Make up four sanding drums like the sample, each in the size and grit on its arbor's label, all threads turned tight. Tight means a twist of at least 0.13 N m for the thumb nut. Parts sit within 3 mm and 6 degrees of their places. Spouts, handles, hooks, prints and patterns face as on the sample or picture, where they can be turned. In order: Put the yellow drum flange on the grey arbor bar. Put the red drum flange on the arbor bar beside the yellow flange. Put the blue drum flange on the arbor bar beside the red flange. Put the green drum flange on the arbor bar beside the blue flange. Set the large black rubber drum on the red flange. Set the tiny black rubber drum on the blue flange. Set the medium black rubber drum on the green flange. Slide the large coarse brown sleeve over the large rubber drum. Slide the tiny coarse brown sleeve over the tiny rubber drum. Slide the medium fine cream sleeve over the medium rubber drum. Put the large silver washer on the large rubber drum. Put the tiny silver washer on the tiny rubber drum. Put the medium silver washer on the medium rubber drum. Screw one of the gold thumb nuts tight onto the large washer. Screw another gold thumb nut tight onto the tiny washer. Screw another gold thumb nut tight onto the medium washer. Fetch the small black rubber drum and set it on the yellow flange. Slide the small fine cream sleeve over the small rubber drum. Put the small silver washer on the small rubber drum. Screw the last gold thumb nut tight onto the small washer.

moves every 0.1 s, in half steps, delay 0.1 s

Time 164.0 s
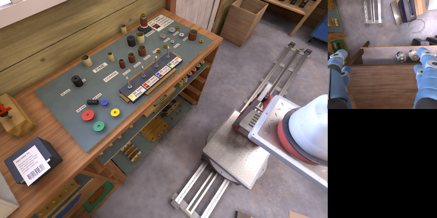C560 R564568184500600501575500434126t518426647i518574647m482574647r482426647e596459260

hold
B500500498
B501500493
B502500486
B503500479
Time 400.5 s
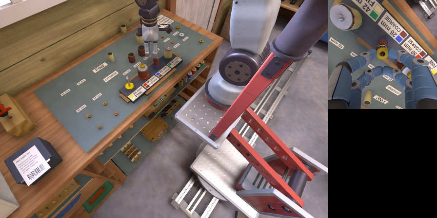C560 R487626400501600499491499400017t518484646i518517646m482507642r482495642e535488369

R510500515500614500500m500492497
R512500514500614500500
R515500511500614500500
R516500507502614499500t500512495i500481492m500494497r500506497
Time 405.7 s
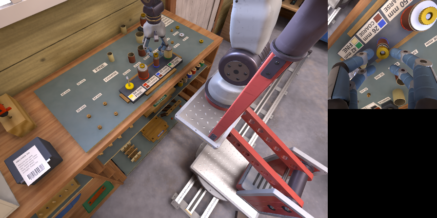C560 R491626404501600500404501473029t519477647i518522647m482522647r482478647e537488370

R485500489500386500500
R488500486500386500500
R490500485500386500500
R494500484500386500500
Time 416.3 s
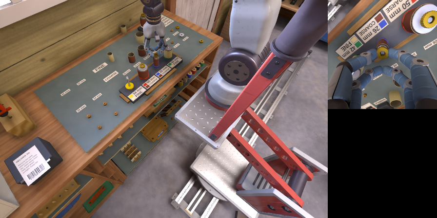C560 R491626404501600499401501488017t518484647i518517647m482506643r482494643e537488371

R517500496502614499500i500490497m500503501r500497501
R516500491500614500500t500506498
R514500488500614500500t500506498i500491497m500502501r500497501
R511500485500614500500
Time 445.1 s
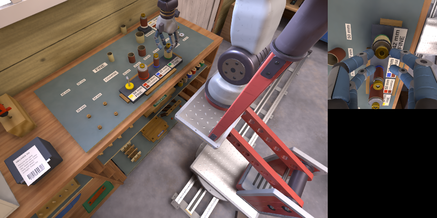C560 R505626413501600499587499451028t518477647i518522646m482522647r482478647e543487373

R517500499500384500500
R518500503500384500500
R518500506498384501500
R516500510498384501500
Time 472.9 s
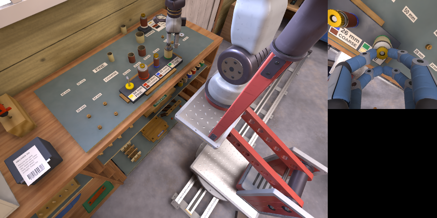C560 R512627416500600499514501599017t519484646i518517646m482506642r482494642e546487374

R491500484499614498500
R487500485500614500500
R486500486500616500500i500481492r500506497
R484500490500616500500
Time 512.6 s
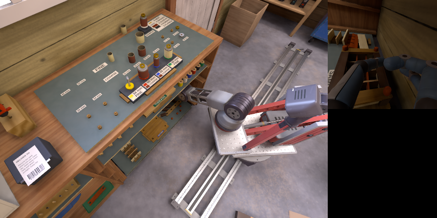C560 R436809450418522447443477579000t500500646i518511608m482543644r482456644e544743428

R505500511m500505501r500495501e503496505
Rm500504501r500496501e499496503
hold
hold
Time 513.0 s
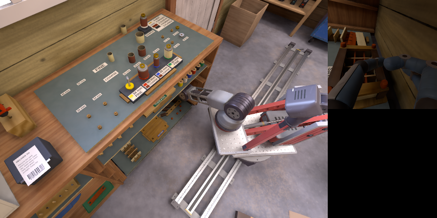C560 R437809453417522449444477580000t500500646i518511608m482549646r482450646e545742429

Rm500484494r500516494
Rm500463470r500538469
Rm500464466r500536465
Rm500479472r500521472
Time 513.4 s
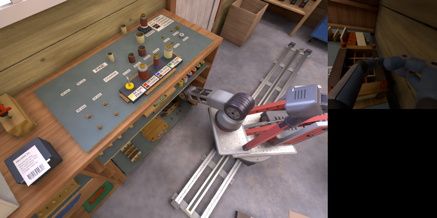C560 R437809453417522449444477580000t500500646i518511608m482523631r482477631e545742429

hold
Rm500499495r500502495
Rm500499496r500501496
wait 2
Rt507491504i500494502
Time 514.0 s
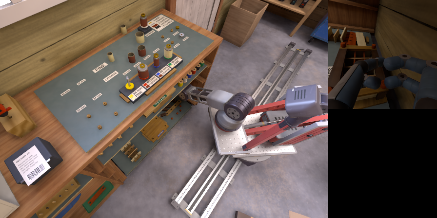C560 R437809452417522449444477580000t500500646i518511608m482511608r482489608e545742429

Rt510488505
Rt510488504i500500504
Rt510487503i500508507
Rt510487501
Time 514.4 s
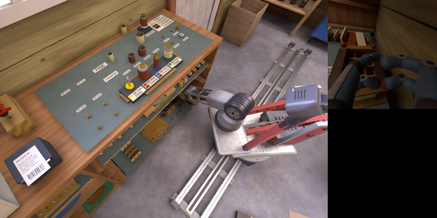C560 R437809453417522449444477580004t510488651i518508611m482511608r482489608e545742429

Rt507487501i500509506
Rt504491500i500506505
Rt501497499i500504505
Ri500503504
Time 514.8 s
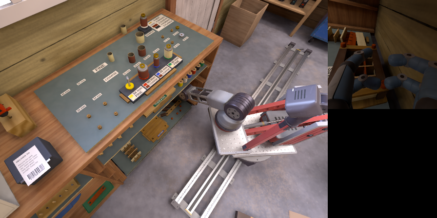C560 R437809453417522449444477580028t519473652i518518619m482511608r482489608e545742429

Rt500502499i500503504
Rt500502499i500503504
Rt500503499i500503504
Rt500502499i500502504
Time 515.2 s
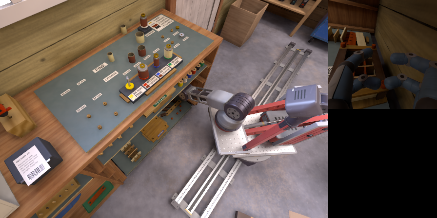C560 R437809453417522449444477580030t519475651i518521624m482511608r482489608e545742429

R499500494504498503500t500502498i500503504
R497500484507494505500t500502498i500503504e503514492
R491496473512490510500t500503498i500503504
R490496462515486513500t500504498i500503504e491506487
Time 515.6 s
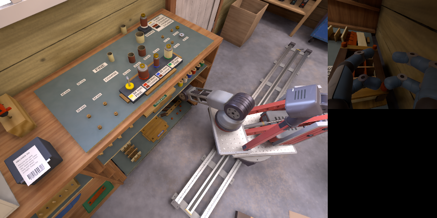C560 R437809450418522447443472577030t519478649i518524629m482511608r482489608e544743428

R488490452517482516500t500504498i500503504e481490489
R487490446519480520500t500504498i500504503e485498483
R488492444520480522500t500503498i500504503e489508478
R491492444520480522500t500503498i500504503e485500483
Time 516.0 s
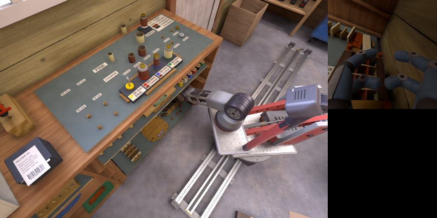C560 R434807440423519439438455565030t519483646i518529634m482511608r482489608e542744425

R491490444520480522500t500503498i500504503
R491490446518480523500t500503498i500504503
R495490445518480523500t500503498i500504503e486500485
R494490443517480525500t500503498i500504503e484496481
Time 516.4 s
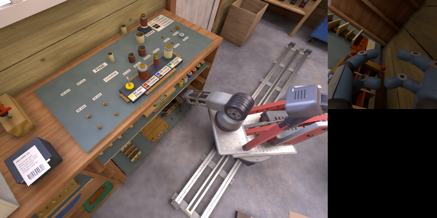C560 R433805428429516431439437548031t519487644i518534637m482511608r482489608e539744421

R493488445517482525500t500502498i500504503e482494486
R495492445517482525500t500502498i500504503e487502482
R496488446515482526500t500502498i500504502e491506478
R500492445514482524500t500502497i500505502e486500485
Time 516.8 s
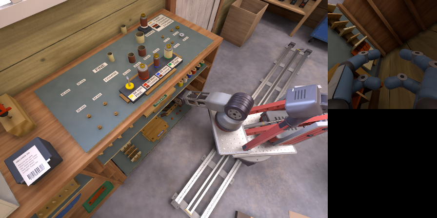C560 R431803416436513424447421531033t519490641i518539641m482511608r482489608e536744418

R500490445513482527500t500502497i500505502e489498481
R500488446513482527500t500502497i500505502e490504480
R502492445513482527500i500505502e487498482
R501488448513482527500i500505502e485492483
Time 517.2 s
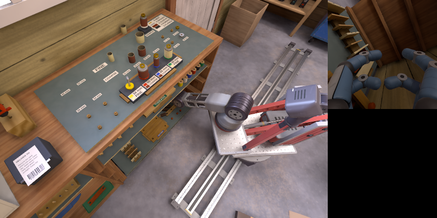C560 R432801404445509417460410517037t519492638i518545644m482511608r482489608e534744413

R502490450511484526500i500505502e485490483
R503492456509486522500i500505501
R503494465507488519500i500505501
R503494474505492515500i500505501e496504491
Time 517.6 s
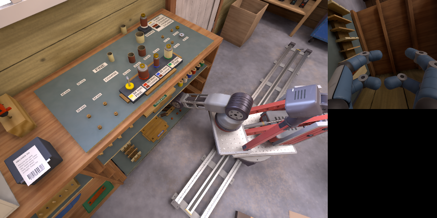C560 R432799394453506412476403506042t519493637i518551646m482511608r482489608e530743410

R504498485502496508500i500505501e493494499
R501498493502498504500i500504501e493488504
R501500497501498502500e497494499
Ri500501500e500498500
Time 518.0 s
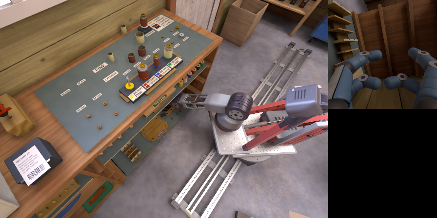C560 R433798391455506411482402503049t519493637i518557647m482511608r482489608e529742409

Rt500501500
hold
hold
Rt500500499 B504504494
B511511484
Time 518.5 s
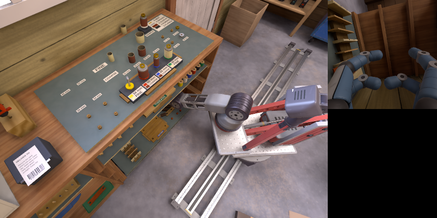C560 R433798391455505411482402503048t519493637i518557647m482511608r482489608e529742409

R500500500 B520520472
B527528462
B533536453
B537543445
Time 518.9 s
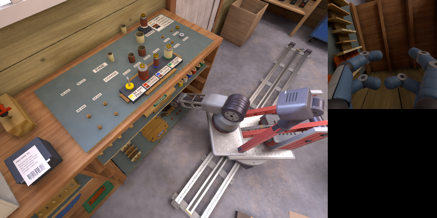C560 R428798401449505414482402504048t519493636i518557647m482511608r482489608e526742412

B540549440
B539553437
B537556436
B533556438
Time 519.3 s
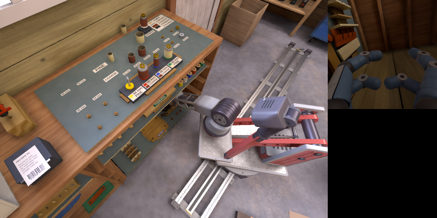C560 R422798423435505424483402507048t519493636i518557647m482511608r482489608e520742416

B529553441
B524548447
B518542455
B513534465
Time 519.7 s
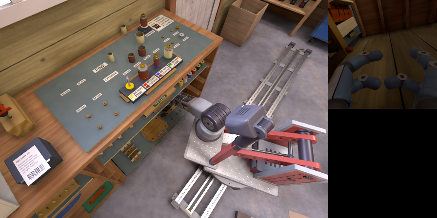C560 R422798443423505437485402510048t519493636i518557647m482511608r482489608e517742419

B508524475
B504513486
hold
hold
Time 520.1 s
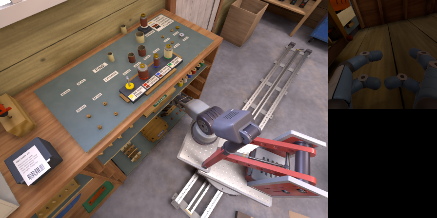C560 R425798451418505443486402511048t519493636i518557647m482511608r482489608e518743419

hold
hold
hold
Rt500493501
hold
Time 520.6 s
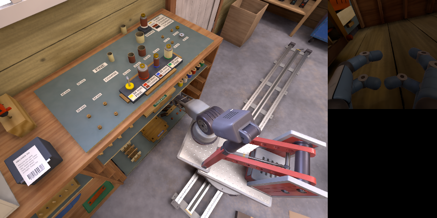C560 R425798451418505443486402511048t519493636i518557647m482511608r482489608e518742419

hold
hold
hold
hold
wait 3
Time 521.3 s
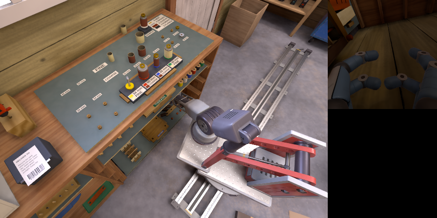C560 R425798451418505443486402511055t519486637i518557647m482511608r482489608e518742419

R501506506503502500500t500500499
R502512511508504499500e501492506
R505520521512506496500
R505526528518508495500
R510538531522510493500e511504505
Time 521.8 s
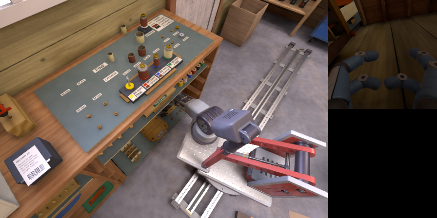C560 R425800453417509446485401507055t519486636i518557647m482511608r482489608e518742420

R509536536525510493500e507490515
R511538537525510493500
R511540537526508491500
R511538537526508491500
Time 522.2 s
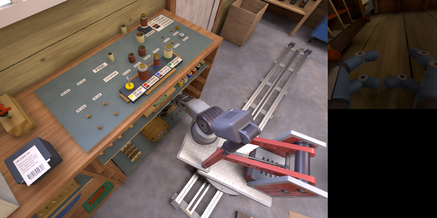C560 R427809460414521454480402491055t519486636i518557647m482511608r482489608e520742421

R511540532526506491500
R511538532527504490500e502492504
R511536530527504490500
R509534529527502490500e502500501
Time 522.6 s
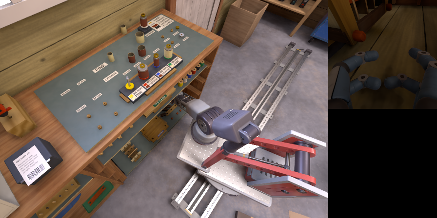C560 R430817467414535463473407474055t519486636i518557647m482511608r482489608e522743421

R509536526525500488500e502508494
R508538523524500487500e500506493
R505534523525500486500e497502498
R503534520524500483500e494502498
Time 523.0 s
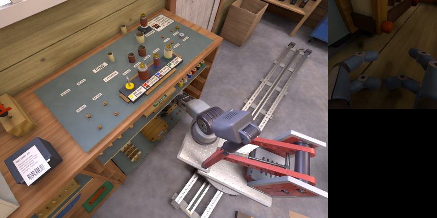C560 R432825473417548471466416458055t519486636i518557647m482511608r482489608e522743422

R501536516523498482500
R498536510519500479500
R494536505518500478500
R489530505516500477500
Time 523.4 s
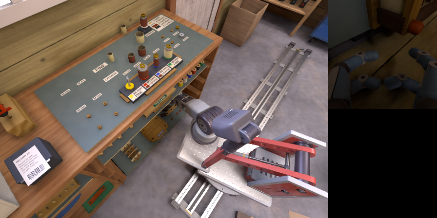C560 R433833476425563480456429445055t519486636i518557647m482511608r482489608e520743420

R490530503514502476500e480512483
R490524503514500480500e480500486
R494522501514500483500e477482501
R498514503512498486500
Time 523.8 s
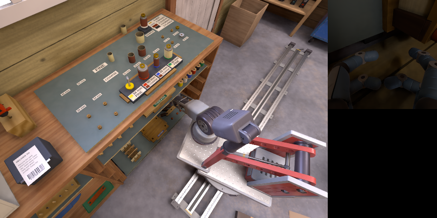C560 R431840477436575487446443437055t519486636i518557647m482511608r482489608e516743418

R499512502507498490500
R500510500505500493500
R500504500502500497500
hold
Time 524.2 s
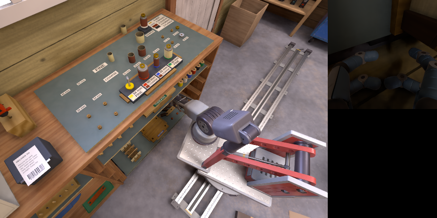C560 R431843478442581492443452434055t519486636i518557647m482511608r482489608e514742417

hold
hold
Re500502497
R498502499501500498500
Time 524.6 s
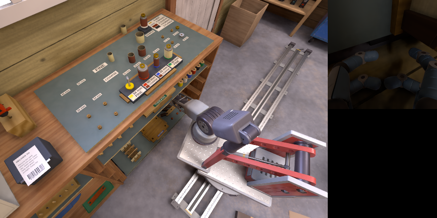C560 R431843478442581492443452433055t519486636i518557647m482511608r482489608e513741418

R498504499502500497500
R498508496502500494500e496510488
R497508498503502492500e495508489
R496512495505500489500e489504488
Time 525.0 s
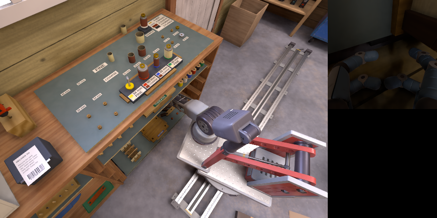C560 R431843477445583493441455433055t519486636i518557647m482511608r482489608e513742417

R498510496507500490500e489500495
R498510499507500490500e491496491
R499508502508500489500e489498492
R500510500510498490500
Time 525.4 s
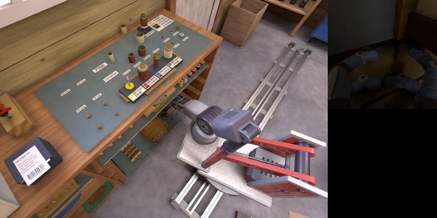C560 R431846477451587497438463431055t519486636i518557647m482511608r482489608e511742415

R500508503509496491500e492498494
R503510502509496491500e492502490
R503510502509498491500e492502490
R502508504510498492500e493500495
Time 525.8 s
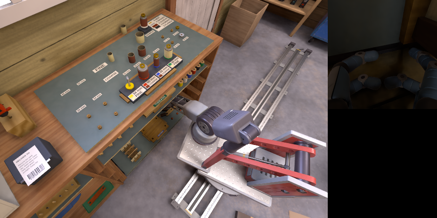C560 R431848477457590502437472427055t519486636i518557647m482511608r482489608e509742413

R502510504510498492500e494504491
R502510501510498492500e493504495
R499506502510498492500e492498497
R500506503
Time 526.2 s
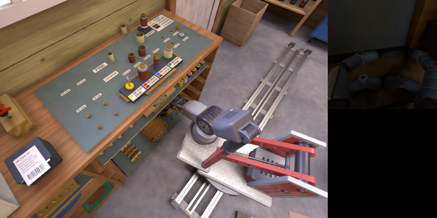C560 R432850478462592508437480425055t519486636i518557647m482511608r482489608e508743412

R502506501505500496500
hold
hold
R500500500501500498500
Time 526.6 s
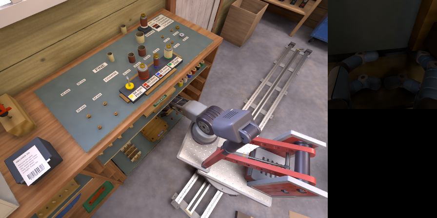C560 R432851479464593511437484424055t519486636i518557647m482511608r482489608e507742411

hold
R500500500
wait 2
R500502500
R500504500503500500500
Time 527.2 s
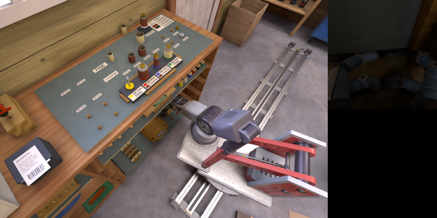C560 R432851479465593511437485424055t519486636i518557647m482511608r482489608e506742411

R500506500
R497506500504500498500
R498508499507500497500
R498508499508500496500e492498497
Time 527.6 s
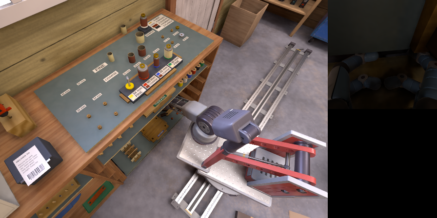C560 R432852479465593513437487424055t519486636i518557647m482511608r482489608e506744410

R497502500508502496500e493504493
R498506499506502495500
R500504500
R501504498502502497500
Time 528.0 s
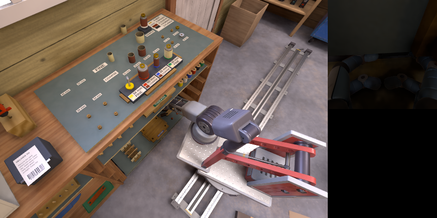C560 R431853479468593518436493424055t519486636i518557647m482511608r482489608e505744408

Re492494504
R497500500501500498500
Re495490504
Re494488505
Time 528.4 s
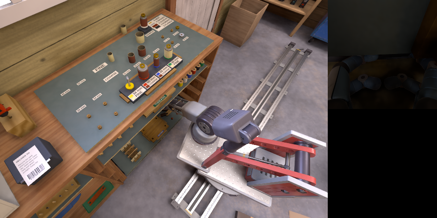C560 R432853479470593520435495424055t519486636i518557647m482511608r482489608e505744408

R500500500e492484504
Re493484507
Re498494503
Re500500500
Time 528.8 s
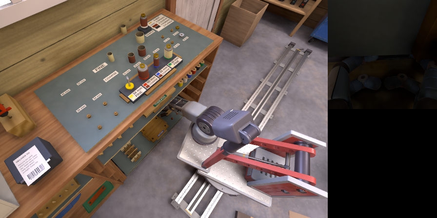C560 R432854479470593520435495424055t519486636i518557647m482511608r482489608e504742409

Re500500500
Rt500509499i500493500
Rt500514499i500490500
Ri500490500
Rt500509499i500491500
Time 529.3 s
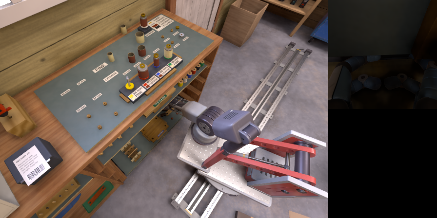C560 R432853479470593520435495424044t519493636i518553647m482511608r482489608e504742409

Rt500511494i500487500
Rt500512493i500486500
Rt500510493
hold
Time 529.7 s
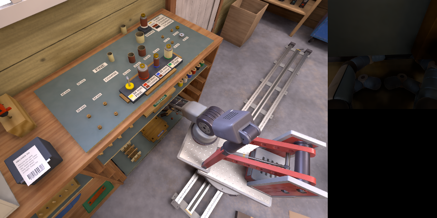C560 R432854479470593520435495424040t519500635i518555646m482511608r482489608e504742409

Rt500505495
hold
hold
hold
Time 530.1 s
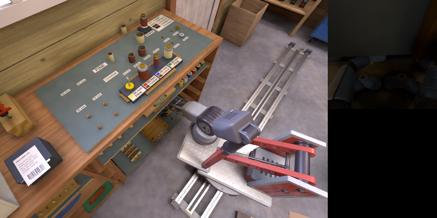C560 R432854479470593520435495424040t519501634i518556646m482511608r482489608e504742409

R499502502499502502500
R499502502499502504500e507512500
R499502502498502506500
R496498502498502506500
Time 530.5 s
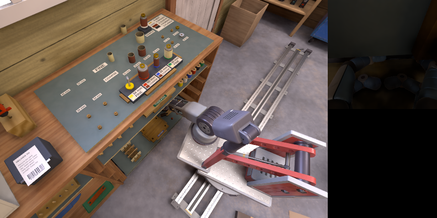C560 R431854479469593520435494424040t519500633i518556646m482511608r482489608e505744408

R494498498494502508500
R493498495493500510500e504496508
R495498494492500511500t500499503e502490514
R495496494491500513500t500499502e505492513
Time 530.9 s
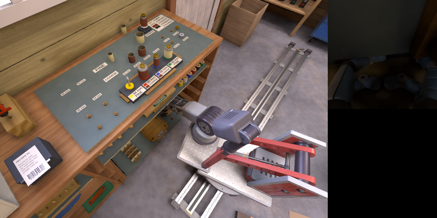C560 R430854478464592517434488425040t519500634i518556646m482511608r482489608e506744409

R495494497489500512500t500501501e510498510
R497494498489500512500t500505497i500487500
R497492498488500514500t500507495e512498511
R498490499488502516500t499508495i501488500e508492516
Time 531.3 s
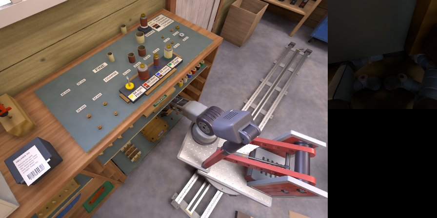C560 R429853477456589511436477427041t519496637i518553646m482511608r482489608e508744411

R500490500490502515500t500504499e512494514
R500502500502500497500t500506496
R500504500t501508494
Rt501509494
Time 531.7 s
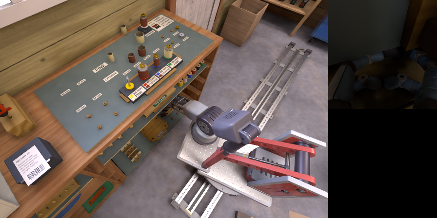C560 R429852477450586507437470429040t518497637i518553646m482511608r482489608e509743413

Rt500509494
Rt500509493
hold
hold
